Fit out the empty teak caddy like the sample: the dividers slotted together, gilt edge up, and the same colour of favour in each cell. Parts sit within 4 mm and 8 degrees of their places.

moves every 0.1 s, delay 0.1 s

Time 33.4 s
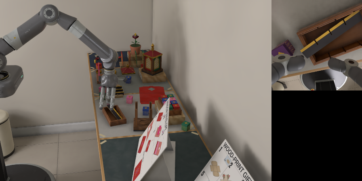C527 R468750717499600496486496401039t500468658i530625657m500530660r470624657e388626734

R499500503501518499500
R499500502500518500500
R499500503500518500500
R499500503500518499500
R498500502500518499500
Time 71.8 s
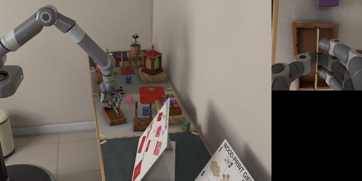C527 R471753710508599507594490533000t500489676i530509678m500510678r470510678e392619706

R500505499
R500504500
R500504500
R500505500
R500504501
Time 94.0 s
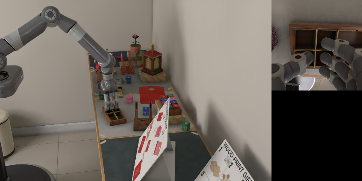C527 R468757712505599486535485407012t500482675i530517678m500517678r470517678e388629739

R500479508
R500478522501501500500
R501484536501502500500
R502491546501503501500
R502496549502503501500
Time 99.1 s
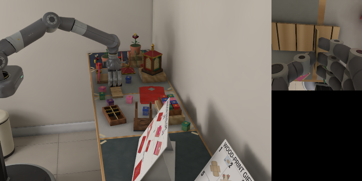C527 R470749775500600495521495402000t500488675i530509677m500508678r470509677e381642758

R503499446498497502500
R503500447498497501500
R502500447497497501500
R502500447497497501500
R503500447498497501500e508495484
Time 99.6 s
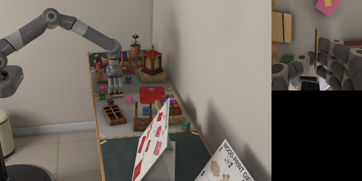C527 R472748742498600491527492404000t500488675i530509677m500508678r470509677e386633746

R503499446498497501500
R502500447497498501500
R503500449497498501500
R503500451498497501500
R502501455498497500500
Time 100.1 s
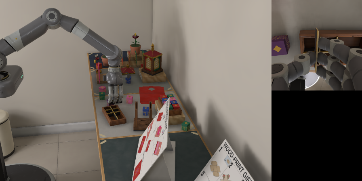C527 R474748715497599487532489406000t500488675i530509677m500508678r470509677e390632738

R501502462498498500500
R502503470
R502505476
R501506485
R500507492
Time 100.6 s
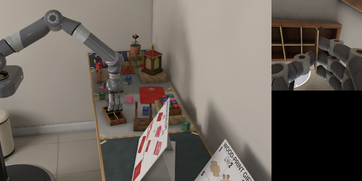C527 R475750694497599485535487407000t500488675i530509677m500508678r470509677e395633728

hold
hold
hold
R500500500
hold
R500501500499499500500
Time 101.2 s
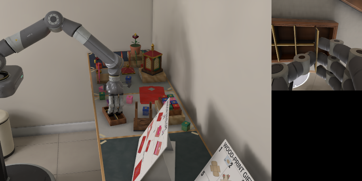C527 R475751693497599485535487407000t500488675i530509677m500508678r470509677e396633728

R500502501
R500503501
R500504501499500500500
R500505500
R500505500
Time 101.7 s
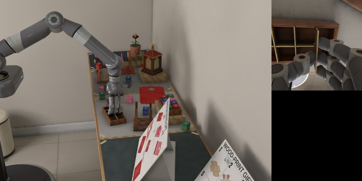C527 R475753693497599483535486408000t500488675i530509677m500508678r470509677e396634729

R501504500
R501503500
R500503500501500499500
R499504500501500497500
R498506499502500495500
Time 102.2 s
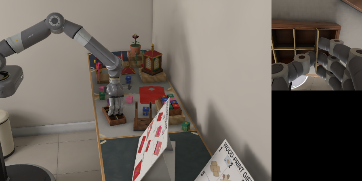C527 R476755694498599484535486408000t500488675i530509677m500508678r470509677e396635729

R497507500502500495500
R498504499501500497500
hold
hold
hold
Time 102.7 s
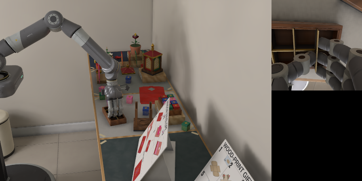C527 R475758693504599486534486407000t500488675i530509677m500508678r470509677e395633728

R500499500t500505498i500498499m500496499r500498499
Rt500501500i500499500m500499500r500499500
R500499500t500498500i500502500m500502500r500502500
Rt500497500i500503500m500503500r500503500
Rt500496500i500504500m500504500r500504500
Rt500495500i500505500m500506500r500505500
hold
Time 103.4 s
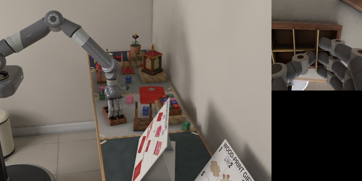C527 R475757693504599486534486407005t500484676i530512678m500512678r470512678e395633728

Ri500503500r500503500
Rm500502500
R500498500t500496500i500505500m500504500r500505500
R499488503t500488500i500513500m500513500r500513500
R498479508500499500500t500485500i500516500m500516500r500516500
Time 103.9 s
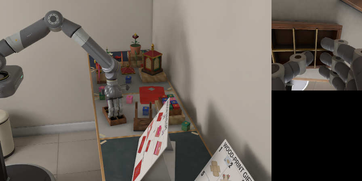C527 R475757693504599486534486407013t500481676i530517678m500517678r470517678e395632728

R494478523501496500500
R490483537501494500500
R488490546501491500500m500502500
R487496549501489501500t500498500
R487499549502489501500
